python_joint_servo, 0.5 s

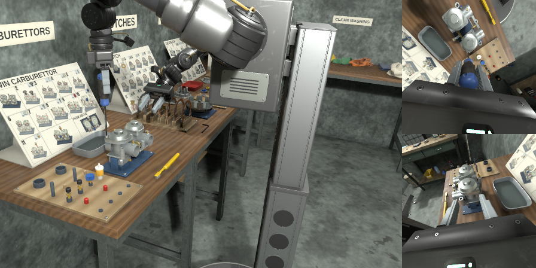R joints 62 59 -98 120 -12 8 -126, 418 -130 1008, 13 90 -42, 99 -15 0, 48. L joints 115 13 -111 108 -67 21 39, 471 85 1135, -3 -2 -100, -55 83 0, 33. Torso joints 851. Base. Camera -19 987 1428, 18 -90 -40, -97 -23 6
right.servo_j([1.075, 1.023, -1.710, 2.088, -0.208, 0.137, -2.202])
right.gripper.move(0.048)
left.servo_j([2.013, 0.221, -1.929, 1.893, -1.163, 0.360, 0.684])
left.gripper.move(0.033)
torso.move(0.851)
base.move(0.000, 0.000, 0.000)

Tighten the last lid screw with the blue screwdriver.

right.servo_j([1.074, 1.024, -1.710, 2.088, -0.207, 0.138, -2.204])
left.servo_j([1.968, 0.245, -1.859, 1.905, -1.218, 0.292, 1.803])
left.gripper.move(0.000)
